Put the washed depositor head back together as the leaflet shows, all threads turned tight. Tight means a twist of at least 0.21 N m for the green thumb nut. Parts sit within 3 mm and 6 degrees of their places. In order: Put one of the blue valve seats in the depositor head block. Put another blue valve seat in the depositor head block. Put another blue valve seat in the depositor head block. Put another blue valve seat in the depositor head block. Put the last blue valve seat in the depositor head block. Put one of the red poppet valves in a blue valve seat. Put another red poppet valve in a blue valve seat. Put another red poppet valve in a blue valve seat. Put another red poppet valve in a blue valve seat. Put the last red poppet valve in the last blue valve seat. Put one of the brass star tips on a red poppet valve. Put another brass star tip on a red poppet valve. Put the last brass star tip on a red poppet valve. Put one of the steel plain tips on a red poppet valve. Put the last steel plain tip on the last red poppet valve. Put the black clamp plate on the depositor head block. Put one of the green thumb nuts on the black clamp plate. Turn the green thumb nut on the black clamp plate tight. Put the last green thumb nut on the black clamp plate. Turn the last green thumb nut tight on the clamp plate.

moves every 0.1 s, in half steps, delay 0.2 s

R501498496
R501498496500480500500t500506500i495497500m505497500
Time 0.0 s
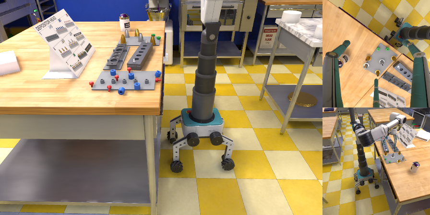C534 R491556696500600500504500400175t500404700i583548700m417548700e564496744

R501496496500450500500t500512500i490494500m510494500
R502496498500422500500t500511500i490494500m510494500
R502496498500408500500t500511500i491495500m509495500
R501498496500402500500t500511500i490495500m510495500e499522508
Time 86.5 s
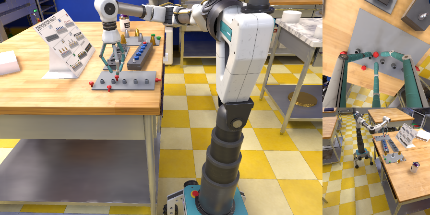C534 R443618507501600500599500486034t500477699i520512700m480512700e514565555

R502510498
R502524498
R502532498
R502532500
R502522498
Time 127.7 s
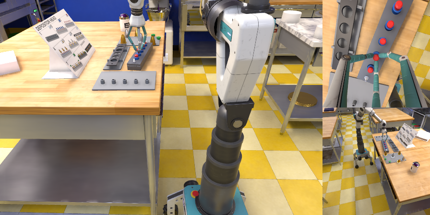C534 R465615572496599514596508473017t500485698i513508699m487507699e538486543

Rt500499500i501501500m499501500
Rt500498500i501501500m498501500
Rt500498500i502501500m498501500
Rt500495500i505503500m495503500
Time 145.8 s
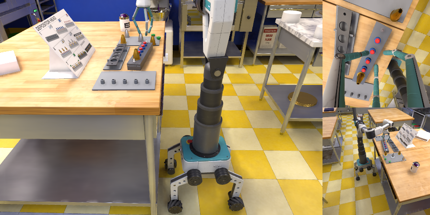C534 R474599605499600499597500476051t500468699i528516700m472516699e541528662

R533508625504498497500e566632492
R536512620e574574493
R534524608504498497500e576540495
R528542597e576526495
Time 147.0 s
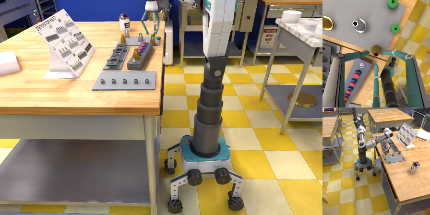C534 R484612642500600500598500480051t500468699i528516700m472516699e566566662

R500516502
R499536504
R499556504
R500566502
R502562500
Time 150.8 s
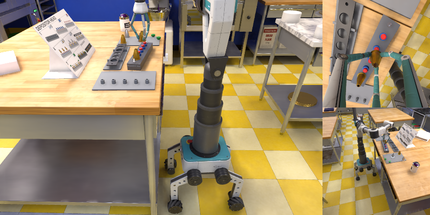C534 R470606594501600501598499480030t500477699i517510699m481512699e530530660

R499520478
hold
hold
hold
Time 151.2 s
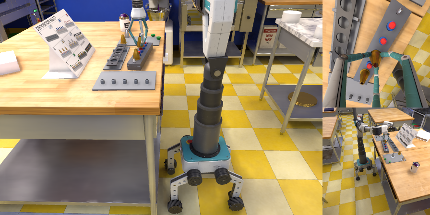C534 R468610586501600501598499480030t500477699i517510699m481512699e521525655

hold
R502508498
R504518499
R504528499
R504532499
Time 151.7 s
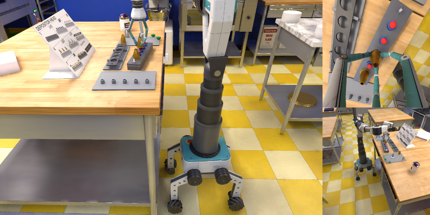C534 R468611586500600500598500480030t500477699i517510699m481512699e521525655

R504532499e500504500
R502528498t500510498i488492496m512491496e500500500
R502518498t500503499i496497499m504497499e505498503
Rt500499500i501500500m499500500e505504503
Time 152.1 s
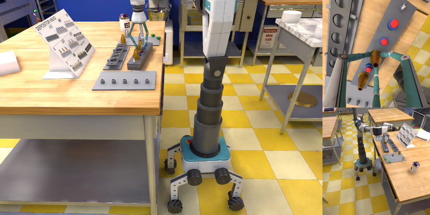C534 R468616586501600500598499480031t500477699i517510699m481512699e520526655

Rt500499500i501501500m499501500
Rt500499500i501501500m499501500
Rt500498500i502501500m498501500
Rt500494500i506503500m495502500
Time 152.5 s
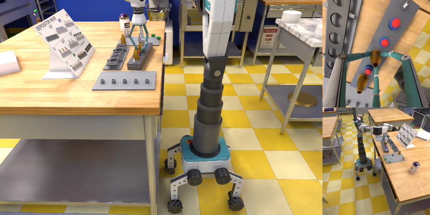C534 R468618586500600500598500480035t500475699i519511700m479513699e520525655

Rt500493500i508505500m494503500
Rt500496500
hold
Rm499501500
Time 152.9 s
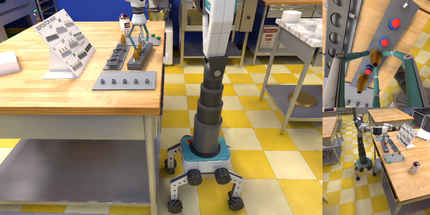C534 R468618586500600500598500480049t500468699i526515700m474515699e520525655

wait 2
R502480498
R502460498
R502442498
R502434500
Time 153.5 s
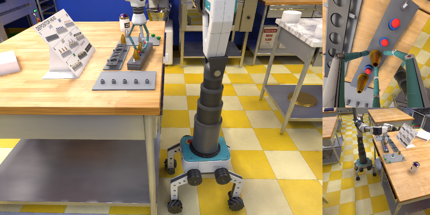C534 R468617586500600500598500480051t500468699i528516700m472516699e520525655

R497426507
R490422518
R473426549
R457438579
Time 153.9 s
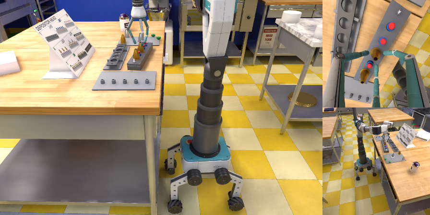C534 R467607587500600500598500480051t500468699i528516700m472516699e522523655

R443456604
R434474617
R431486621e522530515
R431494623
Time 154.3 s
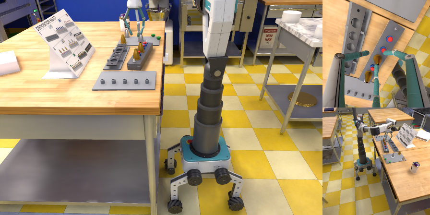C534 R461598599500600499598499480051t500468699i528516700m472516699e527523657

R432496625
R432498625
R431498623
R431500623
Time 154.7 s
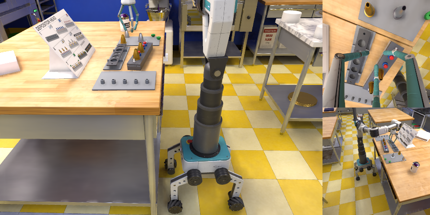C534 R450597619501600499598499480051t500468699i528516700m472516699e529527658

R431508621
R435520619e468502489
R443544604
R456562583
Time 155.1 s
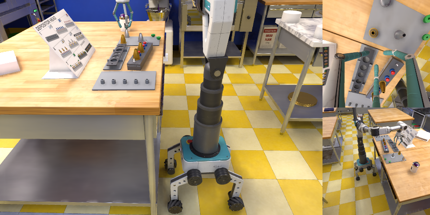C534 R438598639501600499598499480051t500468699i528516700m472516699e526526657

R470568555
R484560529e485508494
R496540511e493504497
Re498500498
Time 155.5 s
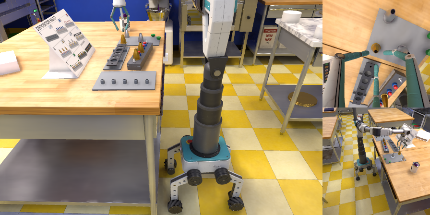C534 R431608652501600499598499480051t500468699i528516700m472516699e521527655

R502504498500500502500
hold
hold
hold
R504516497
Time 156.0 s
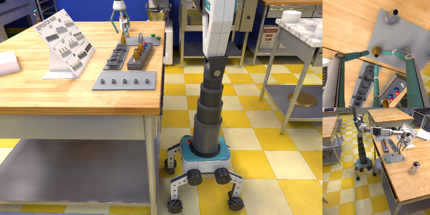C534 R431612653500600500598500480051t500468699i528516700m472516699e520527655

R504536499
R506556499
R504564499e489506496
R504562497
R502552498
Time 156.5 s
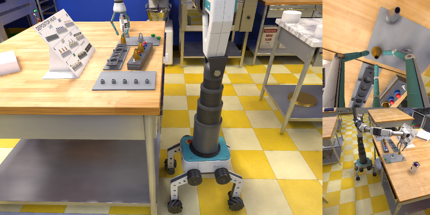C534 R431616653500600500598500480051t500468699i528516700m472516699e519528655

R504534497
hold
hold
hold
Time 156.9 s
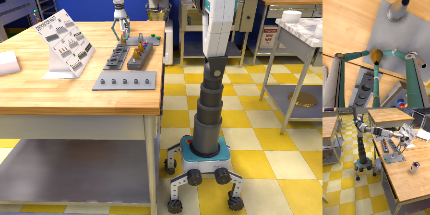C534 R431625653500600500598500480051t500468699i528517700m472516699e518528654

hold
Rt500502500i497498499m502498500
Rt500504500i495497499m504497500
R502496498i496497500
Rt500504500i497498500m504498500
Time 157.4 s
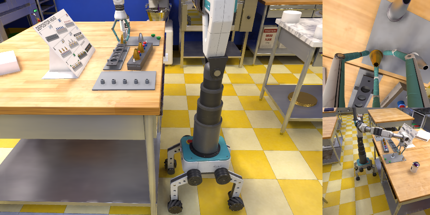C534 R431626653500600500598500480050t500469699i527516699m473516699e518529655

Rt500504500i497498500m504498500
Rt500504500i496498500m504498500
Rt500504500i496498500m504498500
Rt500504500i497498500m504498500
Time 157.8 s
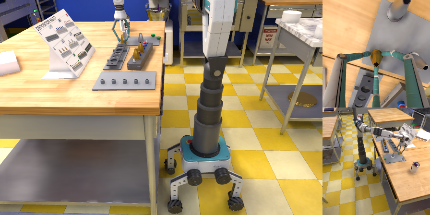C534 R431626653500600500598500480038t500474699i522513699m478513699e518529655

Rt500504500i501500500m499500500
Rt500503499i494496498m506497498
Rt500508498i487492496m513492496
Rt500512496i481489493m519489493
R504494497i482491494
R504476497m517491494
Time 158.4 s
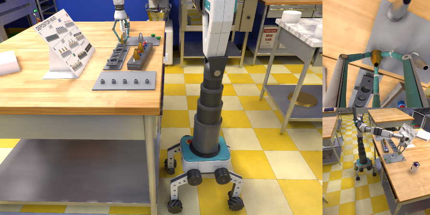C534 R431626653500600500598500480031t500478699i519511699m481511699e518529654

R505452495
R514420486
R526400474
R548396455
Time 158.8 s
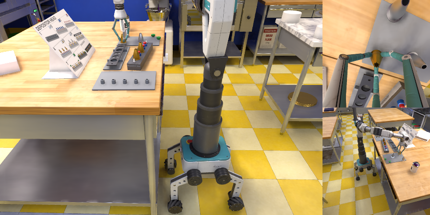C534 R431624653500600500598500480030t500479699i519511699m481511699e518528655

R567408435
R585434421
R596458411
R603478404
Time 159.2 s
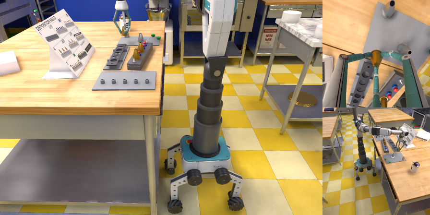C534 R436609648499600500598501480030t500479699i519511699m481511699e526525657

R605488402
R604496400
R603500402
R597508407
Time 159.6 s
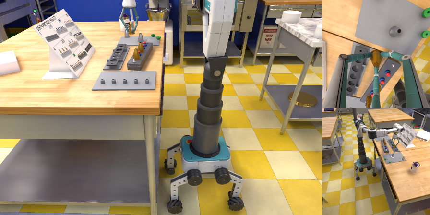C534 R451605634499600500598501480030t500479699i519511699m481511699e537531661

R589516416
R567524435
R544530457
R525524476
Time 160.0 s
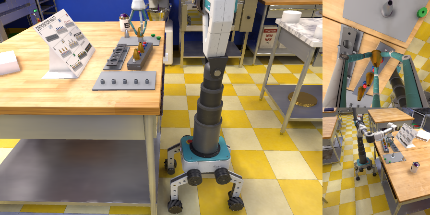C534 R466606619499600500598501480030t500479699i519511699m481511699e543540663

hold
R505504495m518492494
hold
hold
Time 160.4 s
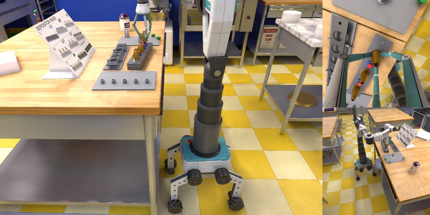C534 R472610614500600500598500480030t500479699i519511699m481511699e545543664

R500508498
R500518498
R502528498
R502532498
